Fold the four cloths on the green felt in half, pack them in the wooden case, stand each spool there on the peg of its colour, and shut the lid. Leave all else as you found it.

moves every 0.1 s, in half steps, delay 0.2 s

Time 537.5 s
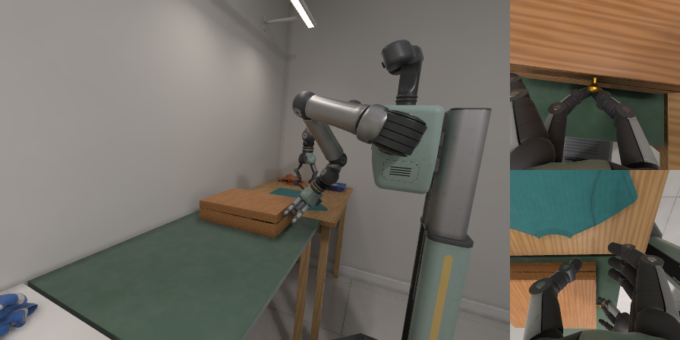C510 R574562577500600500591500459040t500471645i523528647m500528646r477528647e638464600 L548590517445580525541500591000t500502648i523397629m500489648r477396628e547474485

L500504496499500498500e487508493
L500502496499500498500e481514490
L501500497e478518489
L501500497501500497500e480516488
hold
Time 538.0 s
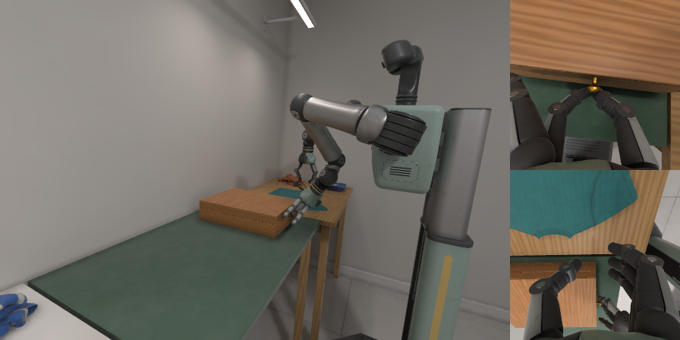C510 R574562577500600500591500459040t500471645i523528647m500528646r477528647e638464600 L548592516447581524541500591000t500502648i523397629m500489648r477396628e544476484

hold
hold
R503498496t500496500i500504500m500504500r500504500 L511500490498498496500t500507498i500500499m500504499r500501501
R504498495t500493500i500507500m500507500r500507500 L521502484495498491500t500512498m500499499
R506496495t500490500i500510500m500510500r500510500 L528500481494498485500t500514498m500496499
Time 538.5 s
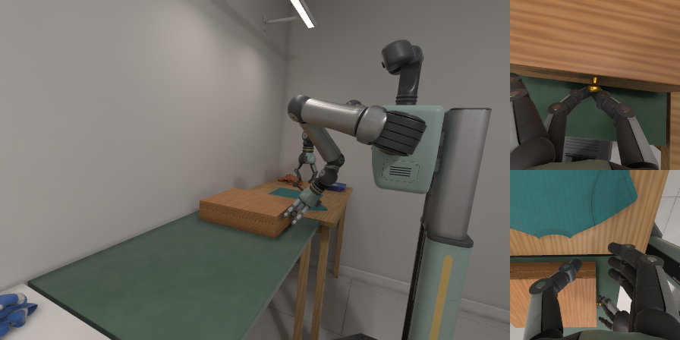C510 R574562577500600500591500459040t500470645i523528647m500528646r477528647e638464601 L549592516448582524541500591000t500502647i523397629m500489648r477396628e542478483

R507494492t500488500i500511500m500511500r500511500 L531496477493496481500t500514498i500498498m500491499
R511494490t500487500i500512500m500512500r500512500 L528490472492494480500t500513499i500498498m500490500
R515496490t500487500i500512500m500512500r500512500 L520486469492494480500t500512500m500489500
R515496490t500487500i500512500m500512500r500512500 L513480464493492481500t500512500m500489500
R516494487t500488500i500512500m500512500r500512500 L508476462494490480500t500512500m500488500
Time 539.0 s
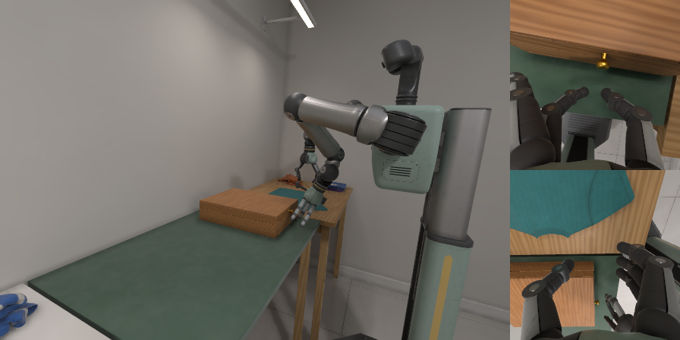C510 R576561575500600500591500460068t500456645i523543647m500542646r477543647e640464601 L556591510460590516537500593021t500520645i523401632m500481647r477397629e538477478

R516494487t500489500i500510500m500510500r500510500 L501474463494490480500t500513500i500498498m500488500
R515496490 L498474465493490483500t500513500m500488500
R513496491 L498474465495488487500t500513500m500488500
R512494489 L498474465497488490500t500512500i500497498m500488500
R514494488 L495474464498486492500t500512500m500488500
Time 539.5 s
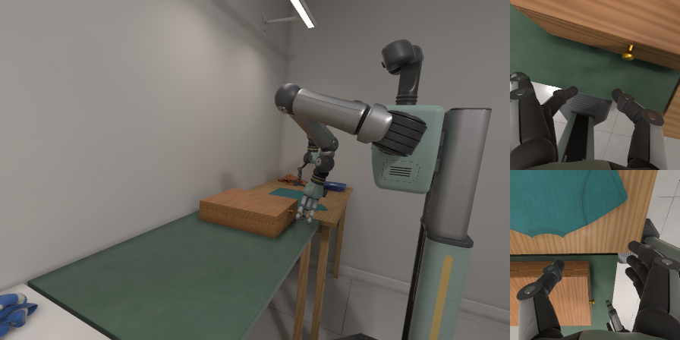C510 R580560573500600500591500459098t500442645i523557647m500557647r477557647e643464601 L557585501475597508528500596055t500537645i523403634m500464647r477397629e528472464

R514494488 L492472463500486491500t500513500i500496497m500488500
R511494487 L491470462500486491500t500513500i500496496m500488500
R511494486 L490468460497486490500t500511500m500491500
R511496486 L488468459497486490500i500497497
R511496487 L486466460498486492500i500497498e486474430
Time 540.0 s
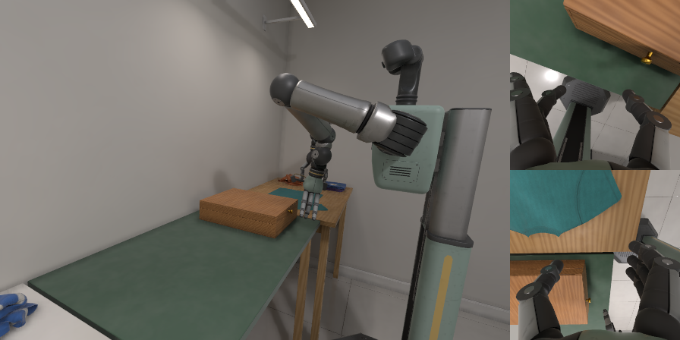C510 R583559571500600501591500459099t500440645i523558647m500557647r477558647e645464602 L556578491483598504515499599091t500555646i523400631m500446647r477397629e522468450

R511494487 L484464456498486492500
R511494486e501492497 L482464457497486490500
R509494486e501492497 L482466462498486492500
R505494488e499496498 L485472467499490494500i500499499
R504496491e501498502 L489478474499492494500
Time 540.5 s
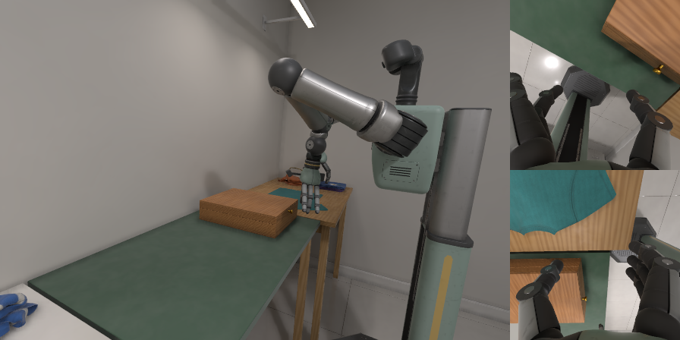C510 R586558568500600501591500459099t500440645i523558647m500557647r477558647e646463602 L552568480492600501502499600099t500559646i523398630m500443647r477397629e519462431

R506498495e500498500 L493484481
L495490491499498498500
L500496496
hold
hold
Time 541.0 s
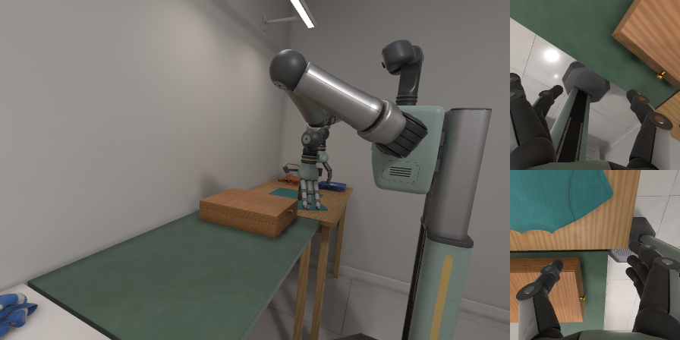C510 R587558566500600501591500459099t500440645i523558647m500557647r477558647e647463601 L549564475496600500496500600099t500560645i523397629m500443647r477397629e519460419

R501498497
hold
L500500500
R501498497 L498500501
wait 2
L502498499
hold
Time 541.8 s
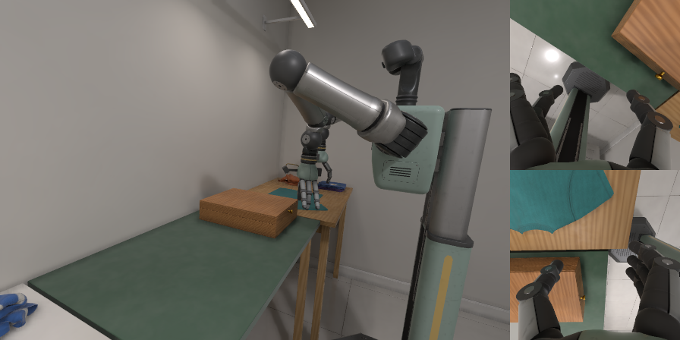C510 R587558566500600501591500459099t500440645i523558647m500557647r477558647e647463601 L549564476496600500497500600099t500560645i523397629m500443647r477397629e519460419

hold
hold
hold
hold
hold
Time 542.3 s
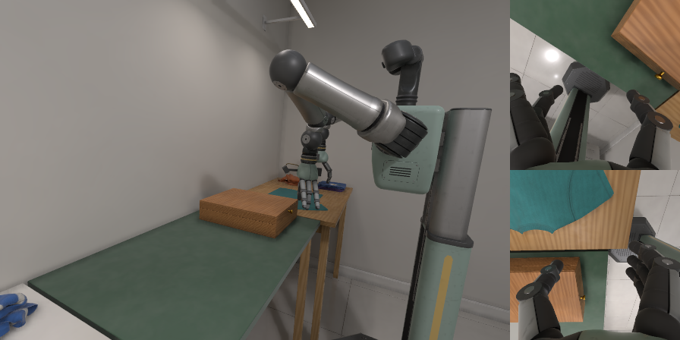C510 R587558566500600501591500459099t500440645i523558647m500557647r477558647e647463601 L549564476496600500497500600099t500560645i523397629m500443647r477397629e519460419

hold
